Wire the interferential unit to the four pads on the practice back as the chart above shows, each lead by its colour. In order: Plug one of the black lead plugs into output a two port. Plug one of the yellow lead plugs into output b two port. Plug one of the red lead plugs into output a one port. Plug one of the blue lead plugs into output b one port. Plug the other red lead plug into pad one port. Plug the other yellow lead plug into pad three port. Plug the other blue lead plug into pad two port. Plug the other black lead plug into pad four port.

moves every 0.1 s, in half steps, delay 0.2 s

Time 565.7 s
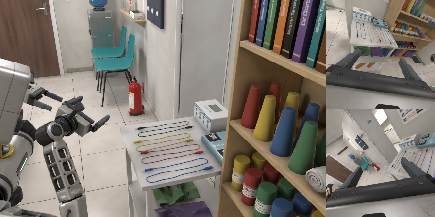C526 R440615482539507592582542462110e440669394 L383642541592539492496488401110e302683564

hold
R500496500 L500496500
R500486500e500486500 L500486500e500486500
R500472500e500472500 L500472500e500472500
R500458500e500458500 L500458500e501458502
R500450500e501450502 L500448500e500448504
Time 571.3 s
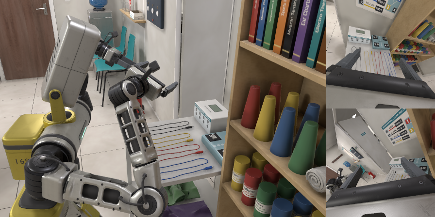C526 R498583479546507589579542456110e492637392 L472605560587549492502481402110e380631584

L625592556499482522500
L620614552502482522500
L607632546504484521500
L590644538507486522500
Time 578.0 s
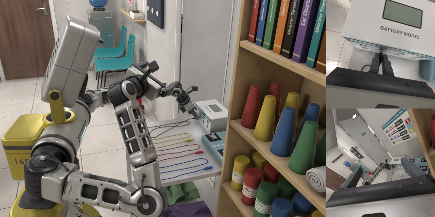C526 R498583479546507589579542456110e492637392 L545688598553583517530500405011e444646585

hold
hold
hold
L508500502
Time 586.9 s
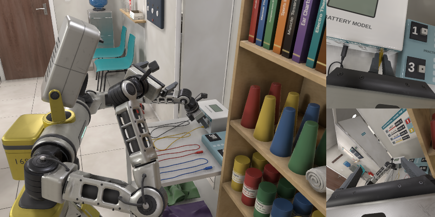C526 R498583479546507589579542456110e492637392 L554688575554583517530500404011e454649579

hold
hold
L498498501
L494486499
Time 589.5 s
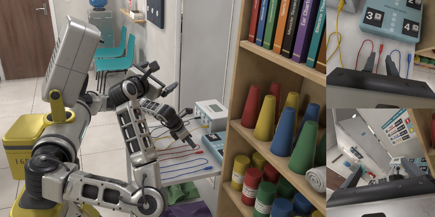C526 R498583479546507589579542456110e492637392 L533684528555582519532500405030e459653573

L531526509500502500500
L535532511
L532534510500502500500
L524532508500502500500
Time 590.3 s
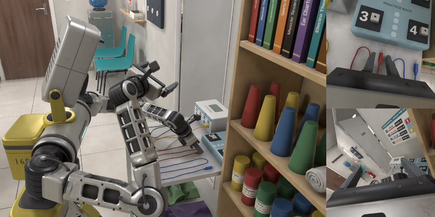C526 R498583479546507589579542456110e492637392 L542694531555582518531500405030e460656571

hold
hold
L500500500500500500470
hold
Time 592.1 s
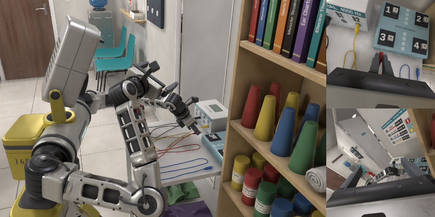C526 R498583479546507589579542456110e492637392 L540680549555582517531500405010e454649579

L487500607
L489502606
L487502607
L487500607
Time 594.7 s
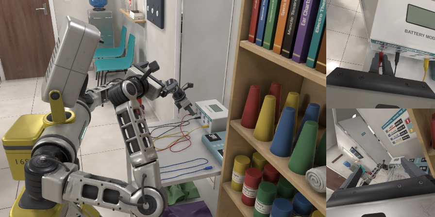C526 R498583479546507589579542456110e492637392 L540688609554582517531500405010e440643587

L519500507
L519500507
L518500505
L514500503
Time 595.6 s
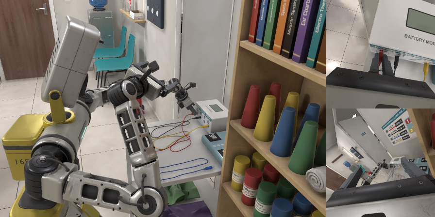C526 R498583479546507589579542456110e492637392 L543688610553583518531500405010e444644586

hold
hold
L498498501
L494484499
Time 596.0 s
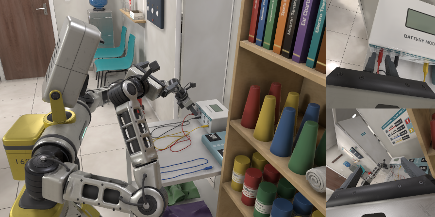C526 R498583479546507589579542456110e492637392 L544688610554582518531500405026e443644586

L489468493
L483454477
L482450457
L487464428
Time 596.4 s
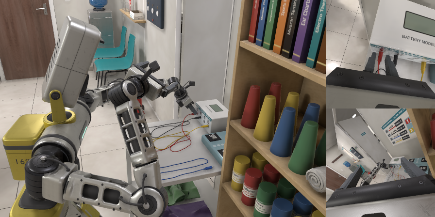C526 R498583479546507589579542456110e492637392 L542684609554582518531500405026e441643587

L493484403500498500504
L497498391
L499502390
L499504390
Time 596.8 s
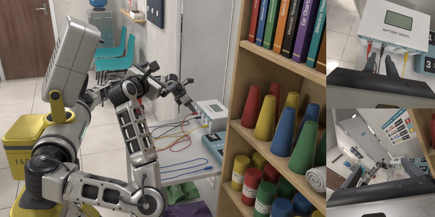C526 R498583479546507589579542456110e492637392 L539677595554582519532500405030e438640589

L499504390
L501504388
L499502390
L499502390
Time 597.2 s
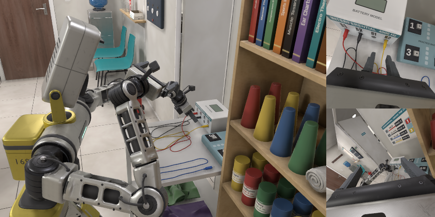C526 R498583479546507589579542456110e492637392 L539677571554582519532500405030e443643586

L500502391500498500500
L500504391e559512458
L499502390e558512454
L499502390
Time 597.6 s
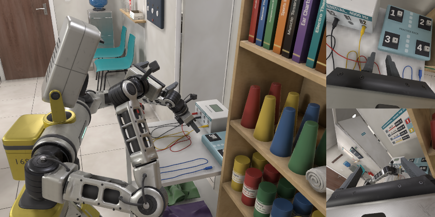C526 R498583479546507589579542456110e492637392 L539678547554582519533500406030e453648580

L499504390
L500504391
L499502394
L499504404e547500435
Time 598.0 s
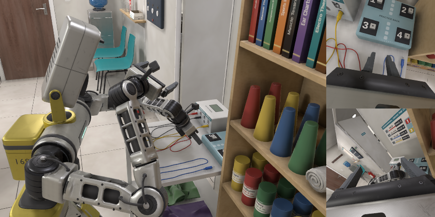C526 R498583479546507589579542456110e492637392 L539678524554582519533500406030e466651568

L499510420e538486448
L499516446500498500500e524490463
L499522468
L499522487
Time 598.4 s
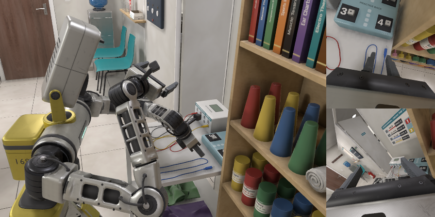C526 R498583479546507589579542456110e492636392 L539680503554582520533500406030e477651555

L500518496
L500510500
hold
L500502500
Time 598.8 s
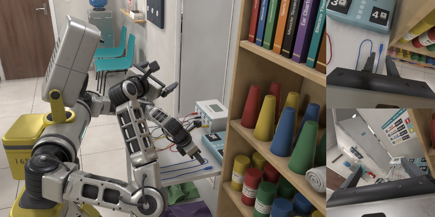C526 R498583479546507589579542456110e492637392 L539684499554582520534500406030e478652551

hold
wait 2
L509508504
L521516508
L534526512
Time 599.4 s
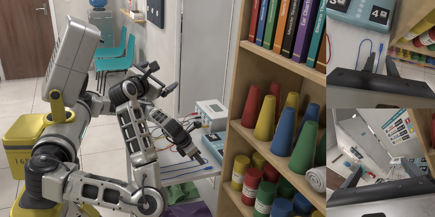C526 R498583479546507589579542456110e492637392 L539684499554582520534500406030e478652551

L539532513500498500500
L534534512
L527530509
L515526505
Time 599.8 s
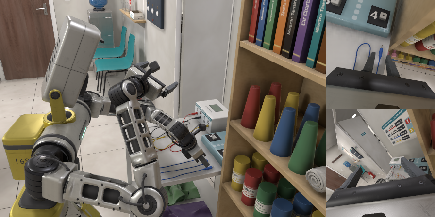C526 R498583479546507589579542456110e492637392 L545690501554582520535501406030e478653551

L506520501
L500514500
hold
hold
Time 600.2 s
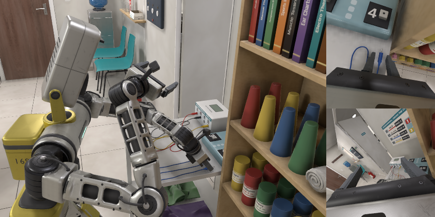C526 R498583479546507589579542456110e492637392 L549695502554582520535500406030e478655549

hold
L500500500500500500470
hold
hold
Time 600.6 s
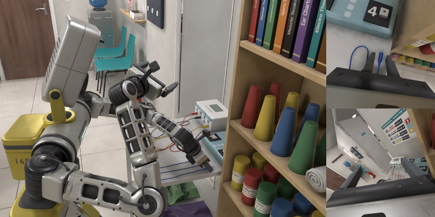C526 R498583479546507589579542456110e492637392 L549696502554582520535500406030e477656550

hold
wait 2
L500484500
L501464502
L500440507
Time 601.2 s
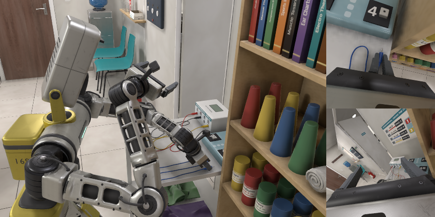C526 R498583479546507589579542456110e492637392 L549696502554582520535500406011e477656550

L498428520
L495438553
L492460585
L491482605498502501500
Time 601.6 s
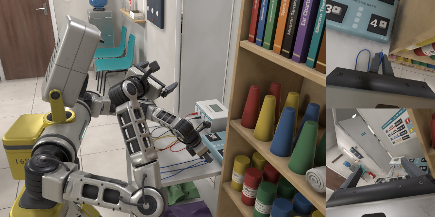C526 R498583479546507589579542456110e492637392 L549685504554582520535500406011e478651551

L489496611
L490502612500502500500
L490502612
L489500611
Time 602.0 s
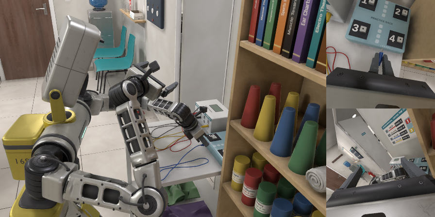C526 R498583479546507589579542456110e492637392 L547680525554582519534500406011e469648566

L489502611
L492502611500502500500
L490502612
L489500611
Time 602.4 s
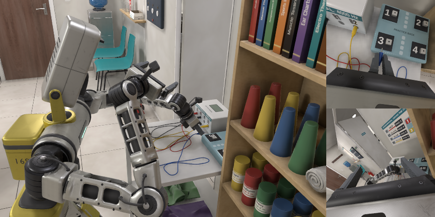C526 R498583479546507589579542456110e492637392 L544680549554582519534500406011e456646579

L490502608
L497508596502502499500
L502518579
L510526550
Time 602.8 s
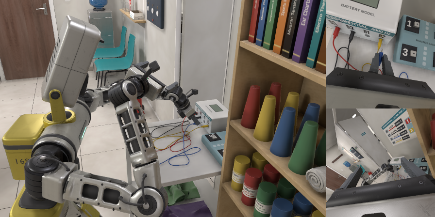C526 R498583479546507589579542456110e492637392 L542680573554582518533500405011e444643586

L516530525
L514526508
L509518504
L504508502
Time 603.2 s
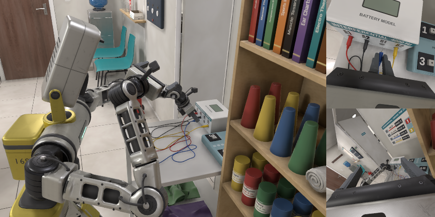C526 R498583479546507589579542456110e492637392 L544685585555582518532500405011e443643586

L503504501e503494501
hold
hold
hold
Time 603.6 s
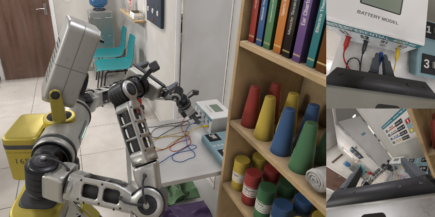C526 R498583479546507589579542456110e492637392 L545688585554582518532500405011e444644586

hold
L504500502500502500500
L508500505
L510500505500504500500
L510500505
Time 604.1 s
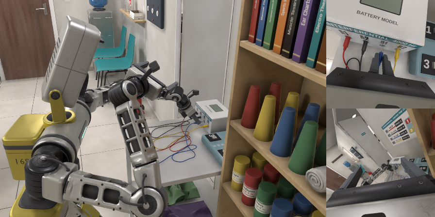C526 R498583479546507589579542456110e492637392 L546688585555582518531500405011e444643586

L509500504
L511500503
L512500504
L515500505
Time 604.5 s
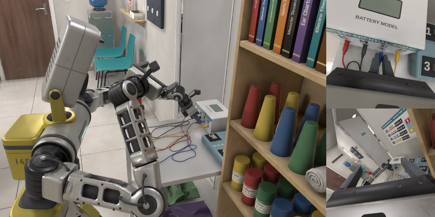C526 R498583479546507589579542456110e492637392 L548688586555582517529500404011e446644585

L515500505
L515500505
L520500506
L523500507
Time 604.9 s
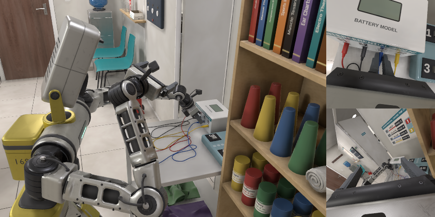C526 R498583479546507589579542456110e492637392 L549688587554582517529500404011e448644584

L518500505
hold
hold
L507500503
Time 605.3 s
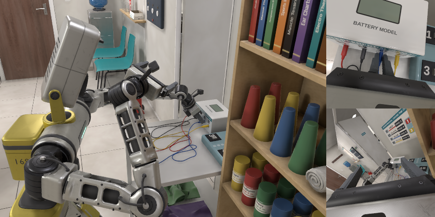C526 R498583479546507589579542456110e492637392 L551688587553583517530500404011e450644583

L501500502500500496515
L500500500
hold
hold
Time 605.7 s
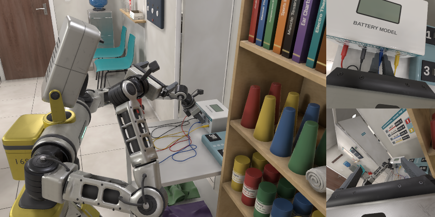C526 R498583479546507589579542456110e492637392 L551688587554582517529500404015e449644583

L498498501
L494486499
L488470496
L475454487499500506500
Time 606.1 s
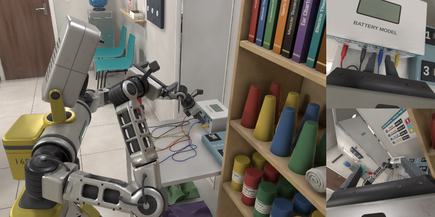C526 R498583479546507589579542456110e492637392 L551688587555582517529500404026e449644583

L461450475497500514500
L447464460493500523500
L436486448491502531504
L433500443489502535500
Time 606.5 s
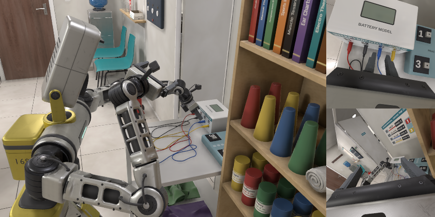C526 R498583479546507589579542456110e492637392 L546679584551584516529500404026e446641585

L433504443490500537500
L432504441490500537500
L434504440488502538500
L432504441488502538500
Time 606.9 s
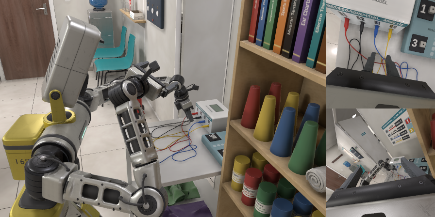C526 R498583479546507589579542456110e492637392 L532678573530595510529500404030e447639585

L432502441488500538500
L432502441490500537500
L434502440490502537500e516494492
L433502443488502538500e511486495
